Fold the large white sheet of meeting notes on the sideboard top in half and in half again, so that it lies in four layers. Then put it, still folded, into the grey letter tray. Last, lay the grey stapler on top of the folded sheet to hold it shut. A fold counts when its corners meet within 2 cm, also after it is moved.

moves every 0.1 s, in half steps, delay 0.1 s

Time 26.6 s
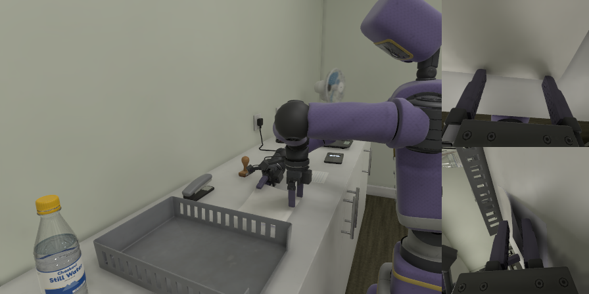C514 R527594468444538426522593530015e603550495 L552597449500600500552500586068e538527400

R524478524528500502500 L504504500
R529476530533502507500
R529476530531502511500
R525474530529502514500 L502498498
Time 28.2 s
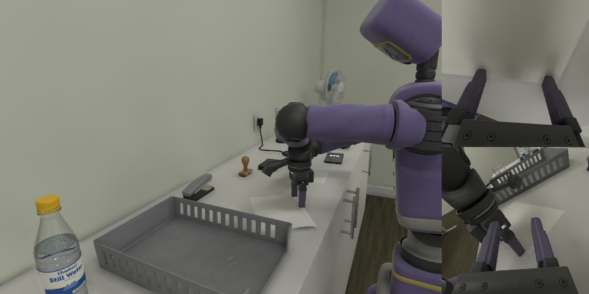C514 R553572474439499421424529558043e635554505 L554597452500600500494500600068e539527403

R536490477525470554509 L504498502500466500500
R536492477525470554500 L504498502500466500500e505496512
R538496477524470552500 L504500502500466500500
R536500475532474549500 L502498500500466500500
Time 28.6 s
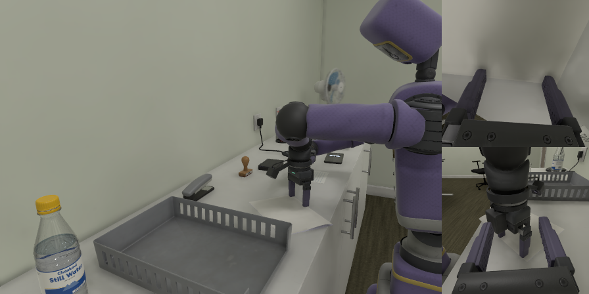C514 R562570469463494407410479537054e633557503 L555597453500600500465500594068e540527404

R534504475540480547500 L504498500500466500500
R534508475542482545500e507482509 L504498500500466502500
R532510473544482545500 L504500500500466502500
R532512473544482545500 L502500500502466500500
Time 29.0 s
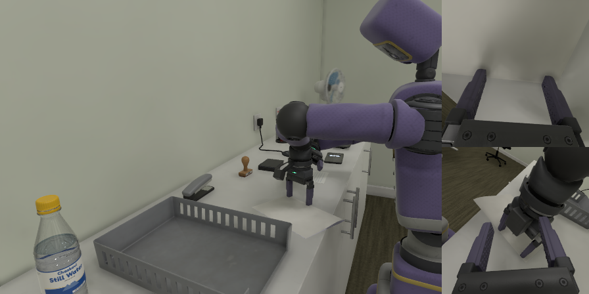C514 R569572463476514404420440511054e635553505 L555597454499600499442500581068e540527405

R532514473544484545500 L502498500502466500500
R530516471546484544500 L502498500500468500500
R532518469544484545500 L502500500500468500500
R533522467540488543500 L502500498500466500500
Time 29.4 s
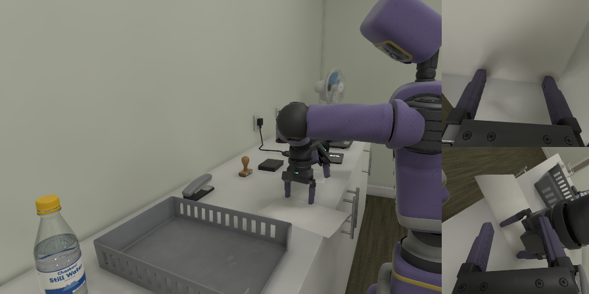C514 R574575458479536409442420482054e640551506 L556597454500600500425500566068e540528405

R535528465536492543500 L502498498500468500500
R537534463532496542500 L502500498500480500500
R539540459527500540500 L502504496
R541536460516500527500
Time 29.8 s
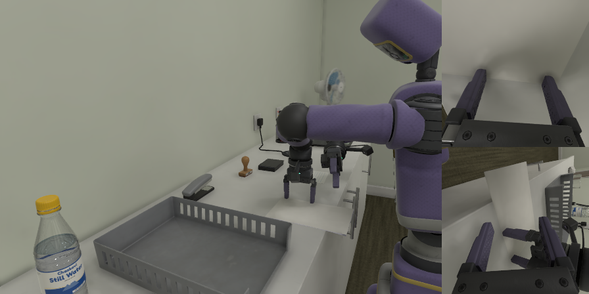C514 R583584450466551421474414456054e651547505 L556598455500600500414500551068e540528405

R541532464505500512500
R530536473
R516540481
R507544487
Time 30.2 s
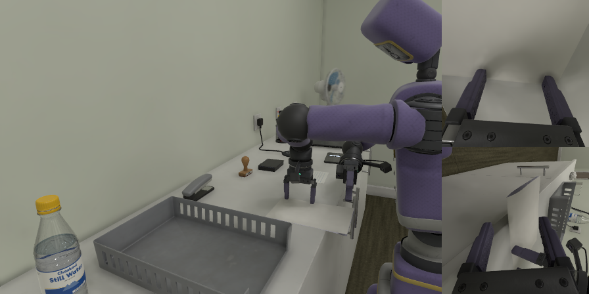C514 R590592444463550422479413454054e654549504 L556598455500600500414500551068e540528405

R501546492500498500500
R500530494
hold
hold
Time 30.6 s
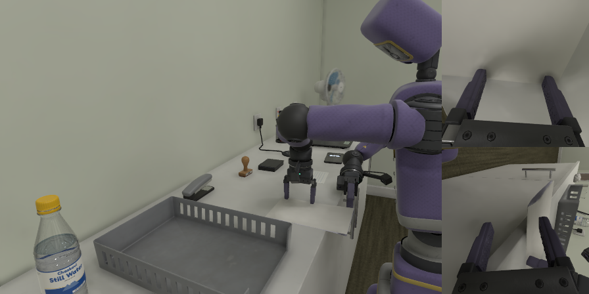C514 R590598443464550421480413455054e653553502 L556598455500600500414500551068e540528405

hold
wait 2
R498500500
hold
R498498498
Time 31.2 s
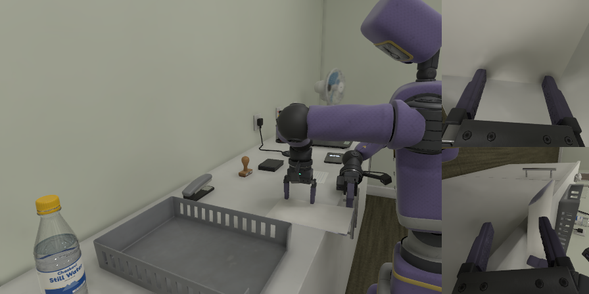C514 R589598443464550421479413454054e653553502 L556598454500600500414500551068e540528405

hold
hold
R492500481e482508501
R483500463500502500500
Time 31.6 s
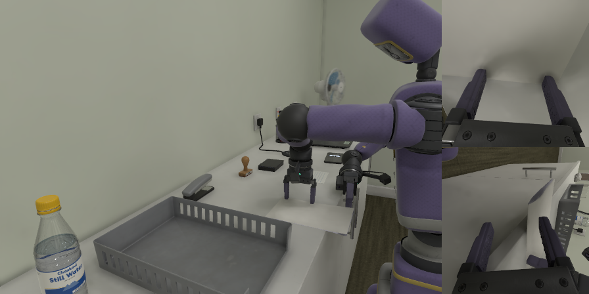C514 R589598443464550421479413454054e653553502 L556598454500600500414500551068e540528405

R478500458
R478500458
R479500460
R481500461500500498482
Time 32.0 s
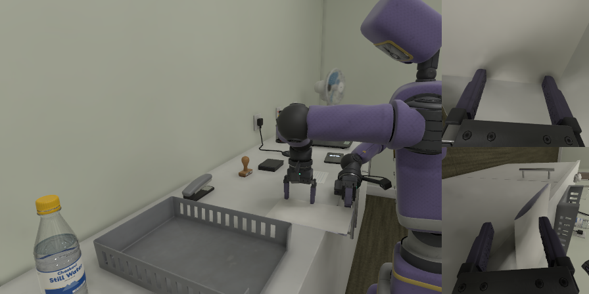C514 R584599434464550421479413455054e647558501 L556598454500600500414500551068e540528405

R490498475493500493500
R501494490487502489464
R504492496485502485500
R504492498483500483465
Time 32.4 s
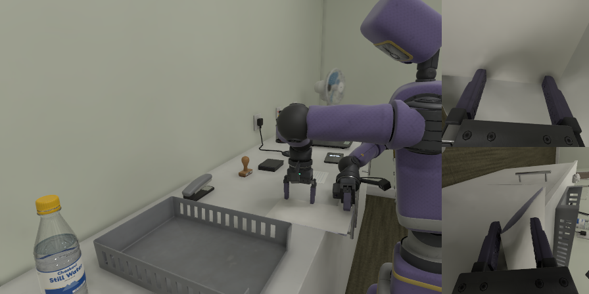C514 R582598430467546418471412462020e643562500 L556598454500600500414500551068e540528405

R504492496483500485500
R502490496483502485500
R500484496481502488500
R500482496479502492500
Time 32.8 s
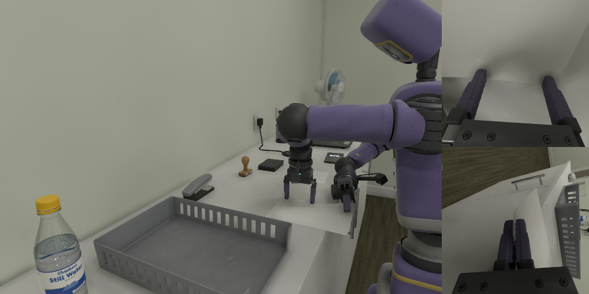C514 R582596430471538412462411475002e643563499 L556598454500600500414500551068e540528405

R500488496486502495500
hold
hold
hold
R498486498489502491500
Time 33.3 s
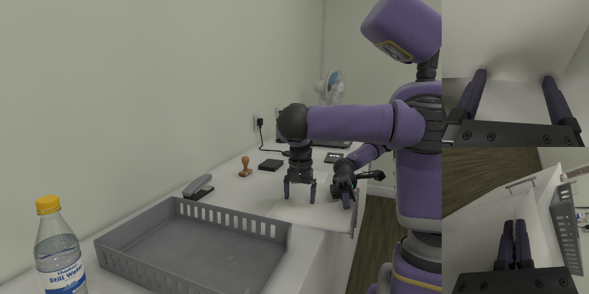C514 R582594430470533410460411481002e643564498 L556598454500600499414500551068e540528405

R496474498478506482500
R494472499474506480500
R492472501474506480500
R490474501474506480500
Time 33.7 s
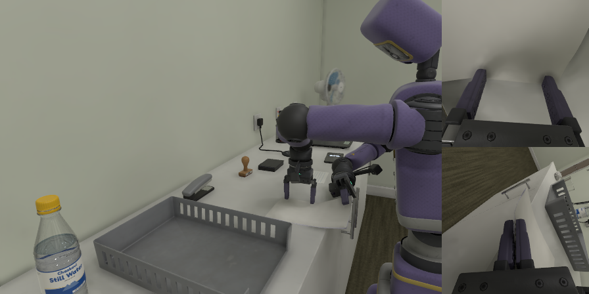C514 R581590431470522407448415496002e644564498 L556598454500600499414500551068e540528405

R490474501474506480500
R490476503476508480500
R488478503476508478500
R486478503476506478500
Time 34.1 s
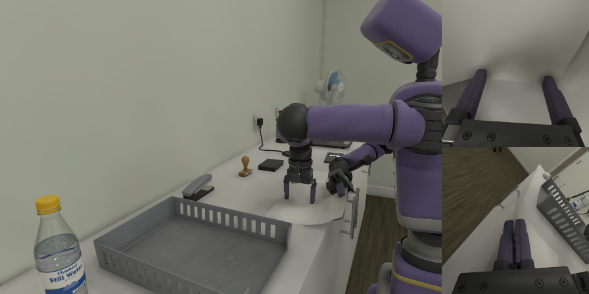C514 R578584432468510406436425514002e644565497 L556598454500600499414500551068e540528405

R484478505478506478500
R483480507480508476500
R483480507480508476500
R481480508478508476500e488498503
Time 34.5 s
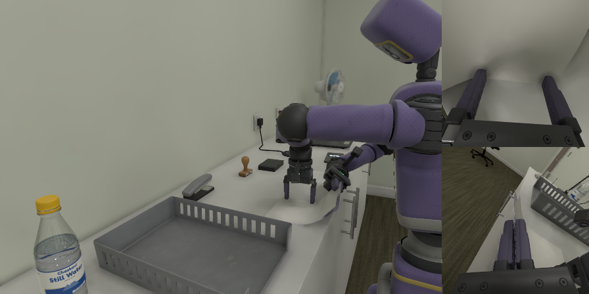C514 R575580434464500407424441529002e643566497 L556598454500600499414500551068e540528405

R481484508480506478500 L500498498
R488492505489504487500 L496484500500498500500
R498496500496502496500 L492470503498492500500
L484466495490470503500e505480510
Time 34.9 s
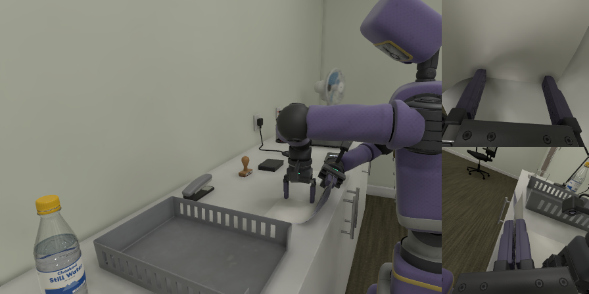C514 R571577436460495409419455538002e641565497 L555597455500600499414501551068e540528405

L473472488482446503500e507480513
L464476479478434504500
L458480473476432504500
L457484469476434504500
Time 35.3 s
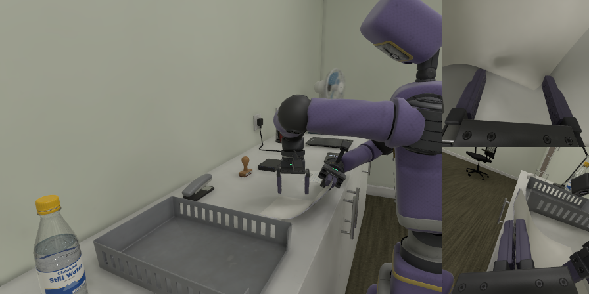C514 R571577436460494409419455538002e642566497 L548590452501599485401503511068e541523407

L461488469478434502500
L470496472480434498500
L476502476481434492500
L478506478483434489500
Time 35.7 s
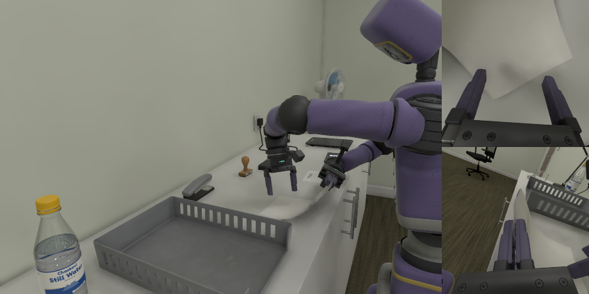C514 R571577436460494409419455538002e642566497 L541588447511596473406501467068e541525406

L480510480485432489500e502522504
L482514479485432489500
L484518481487438491500
L493512489492462495500
